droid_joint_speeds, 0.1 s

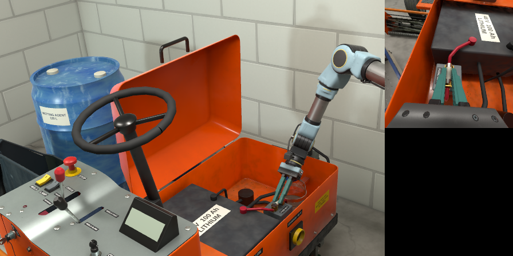R joints 70 78 19 92 -134 -37 -152, 579 -425 12, 52 53 -67, 71 -70 0, 12. Torso joints 505. Camera 879 999 1060, -1 -89 -45, -99 5 -9

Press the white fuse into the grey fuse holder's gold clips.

[-0.01, 0.07, -0.01, -0.06, 0.00, 0.00, -0.01, 0.99, -0.002]
